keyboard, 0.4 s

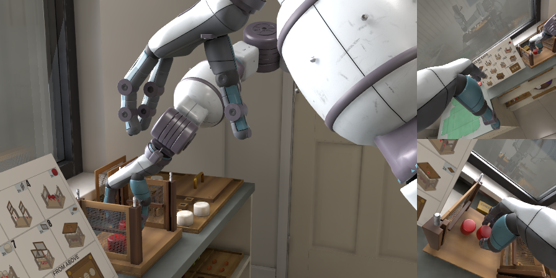R -188 469 1154, 2 100 -2, -94 2 34, 35, tips 22 30 154, 34 86 155, 9 85 155. L -26 133 665, 0 100 -1, 94 0 -33, 119, tips 21 14 152, 30 -130 154, 6 -130 154. Base. Camera 543, 0 23 97, 100 0 0

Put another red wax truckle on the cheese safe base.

R> f14 w1 e1 x14
